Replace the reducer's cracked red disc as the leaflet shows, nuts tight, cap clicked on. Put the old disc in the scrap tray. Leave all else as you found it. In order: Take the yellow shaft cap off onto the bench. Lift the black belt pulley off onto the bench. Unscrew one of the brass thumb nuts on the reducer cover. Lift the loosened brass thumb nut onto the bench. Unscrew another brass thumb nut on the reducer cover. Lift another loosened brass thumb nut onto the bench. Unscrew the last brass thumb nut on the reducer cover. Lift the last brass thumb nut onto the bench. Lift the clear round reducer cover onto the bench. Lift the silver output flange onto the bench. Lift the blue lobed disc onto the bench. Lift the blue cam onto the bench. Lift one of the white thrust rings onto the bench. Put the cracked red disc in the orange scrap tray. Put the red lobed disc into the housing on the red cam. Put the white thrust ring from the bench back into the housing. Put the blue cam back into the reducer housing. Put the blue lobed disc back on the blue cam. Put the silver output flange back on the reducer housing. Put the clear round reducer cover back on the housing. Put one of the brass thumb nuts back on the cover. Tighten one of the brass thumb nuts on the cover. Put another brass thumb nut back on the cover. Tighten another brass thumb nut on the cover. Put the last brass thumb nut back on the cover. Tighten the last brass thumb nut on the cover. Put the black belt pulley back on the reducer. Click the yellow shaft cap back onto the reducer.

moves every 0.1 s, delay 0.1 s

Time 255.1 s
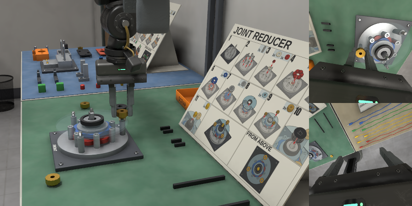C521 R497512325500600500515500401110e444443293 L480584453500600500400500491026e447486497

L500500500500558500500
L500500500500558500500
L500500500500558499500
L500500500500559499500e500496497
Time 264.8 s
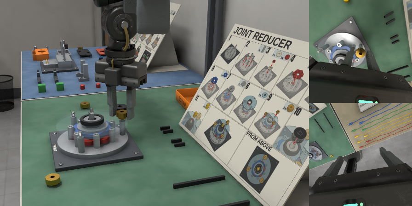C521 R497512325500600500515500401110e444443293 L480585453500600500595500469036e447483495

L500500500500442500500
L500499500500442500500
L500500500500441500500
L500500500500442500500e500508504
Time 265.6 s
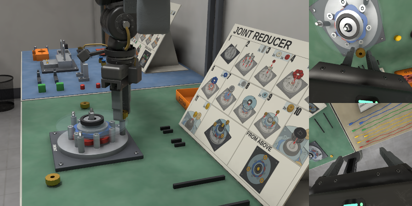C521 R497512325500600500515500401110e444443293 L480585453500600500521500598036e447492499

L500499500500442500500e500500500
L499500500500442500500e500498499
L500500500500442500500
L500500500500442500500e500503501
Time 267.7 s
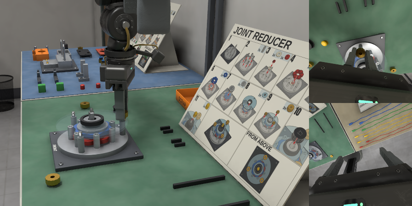C521 R497512325500600500515500401110e444443293 L480585453500600500489500401026e447492499

L500499500500549500500
L500499500500555500500e500490496
L500499500500556500500
L500499500500556500500
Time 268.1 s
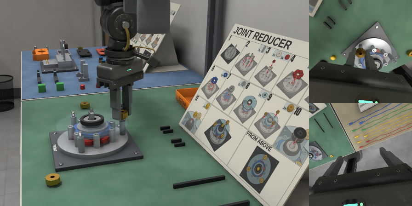C521 R497512325500600500515500401110e444443293 L480585453500600500434500425026e447490498

L500499500500556500500e500488494
L500499500500556500500
L500499500500557500500
L500499500500556500500
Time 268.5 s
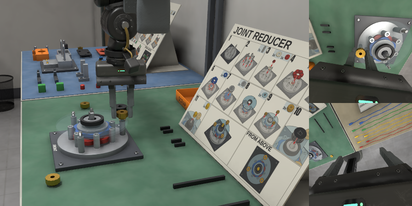C521 R497512325500600500515500401110e444443293 L480585453500600500400500495026e447485496

L500499500500556500500e500488492
L500499500500556500500e500494496
L500499500500556499500
L499499500500556499500
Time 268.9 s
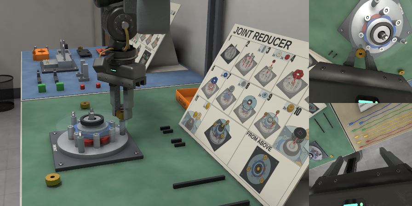C521 R497512325500600500515500401110e444443293 L480585453500600500428500569026e447482494

L499499500500555500500e500500500
L499499500500555500500
L499499500500556500500e500503502
L499499500500556500500
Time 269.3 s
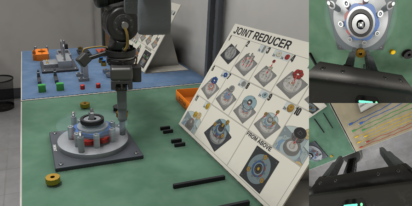C521 R497512325500600500515500401110e444443293 L480585453500600500500500600026e447481494

L499499500500556500500
L499499500500556500500e500501501
L500499500500556500500
L500499500500556500500e500503502
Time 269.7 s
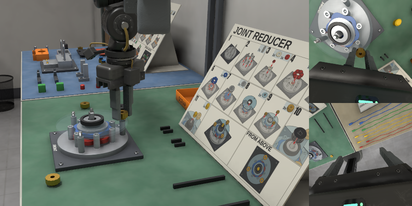C521 R497512325500600500515500401110e444443293 L480585453500600500572500570026e447481494

L500499500500556500500
L500499500500557500500e499499502
L500499500500557500500e499500503
L500499501500557500500
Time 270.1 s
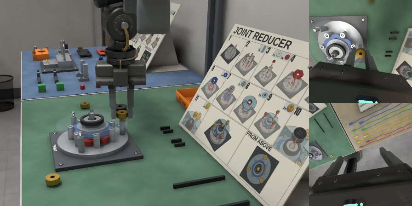C521 R497512325500600500515500401110e444443293 L480585453500600500600500498027e447482494

L500500501500545500500
L499500500500524500500
L499500499500508500500
hold
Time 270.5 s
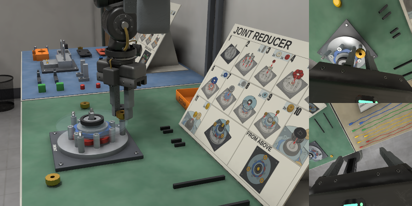C521 R497512325500600500515500401110e444443293 L480585453500600500581500442027e447481493

hold
L499500499500501500514
hold
hold
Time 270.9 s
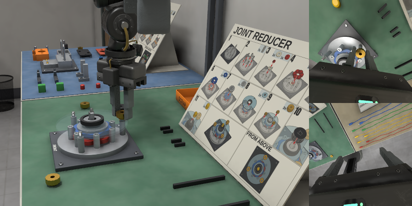C521 R497512325500600500515500401110e444443293 L480585453500600500580500440027e447481493

hold
L500495501
L500487501
L499482503500496500500
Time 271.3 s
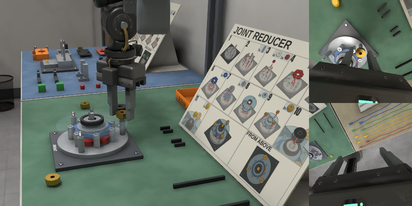C521 R497512325500600500515500401110e444443293 L480584453500600500580500440041e447480493

L495482507500490500500
L490488516500481500500
L486494526500471500500
L482499534500462500500
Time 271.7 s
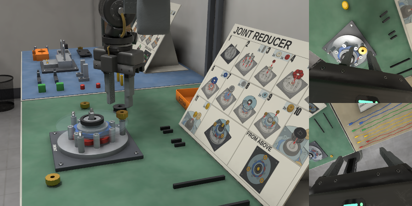C521 R497512325500600500515500401110e444443293 L478577456500600500588500452041e444476498

L479500538500456500500
L477501539500454500500e476504538
L476501540500453500500e473503537
L476500540500453500500e471504536
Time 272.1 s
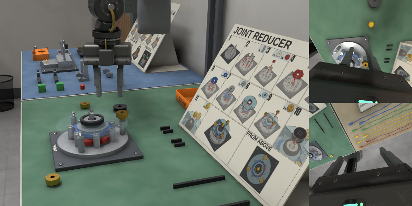C521 R497512325500600500515500401110e444443293 L470577471500600500600500509041e435478513

L477499539500453500500e469507536
L478500540500453500500e468506533
L477501541500452501500e466507532
L477500540500453501500e465506529
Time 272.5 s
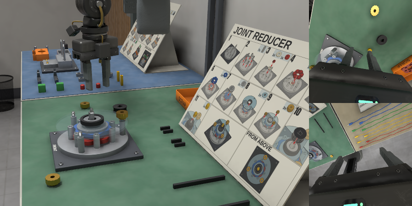C521 R497512325500600500515500401110e444443293 L460577488501600500571499571041e422480528

L477500540500452500500e462506528
L479504536500456500500
L481512533500462500500
L486522524500472500500
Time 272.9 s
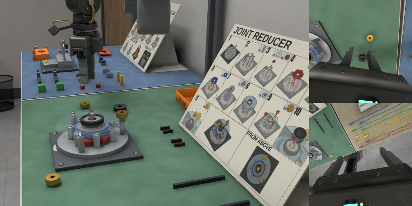C521 R497512325500600500515500401110e444443293 L452578502501600500519500598041e407483539

L492534515500482500500e493526509
L496536507501491501500e500527506
L498529503501496500500e503523502
L500517500e503515500
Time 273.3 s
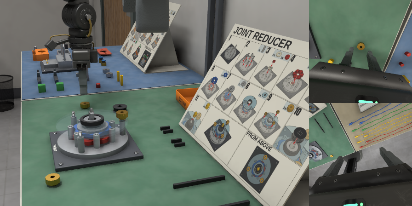C521 R497512325500600500515500401110e444443293 L446590512500600500482500598041e403493544

L500507500
hold
hold
hold
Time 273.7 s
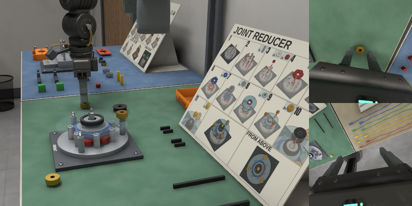C521 R497512325500600500515500401110e444443293 L446595512501600500481500598041e403497544

L501506500
L501512500
L500515500
L500513500500501501460
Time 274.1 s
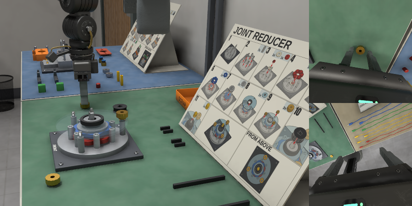C521 R497512325500600500515500401110e444443293 L447597512501600500481500598041e404498544

L500508500e500508501
L500503500500500500500
hold
hold
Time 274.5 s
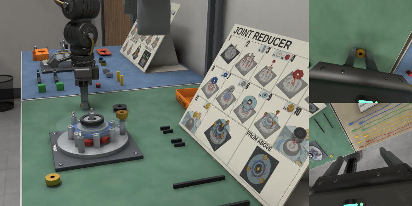C521 R497512325500600500515500401110e443444293 L446601512500600500482500598027e404501543

hold
L500498500
L500490499
L500480499
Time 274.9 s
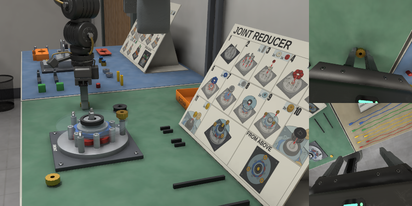C521 R497512325500600500515500401110e443444293 L446600512500600500481500598027e404501544

L500467499500499500500
L500457498500498500500
L500456492500491500500
L500461484500483501500e503478496
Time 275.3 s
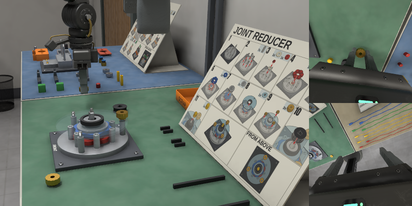C521 R497512325500600500515500401110e443444293 L447586511501600500479500598027e401496544

L501474474500472501500e514479490
L503487466500463501500e523480485
L503496460499457500500e527486482
L503498458499454500500e529491480
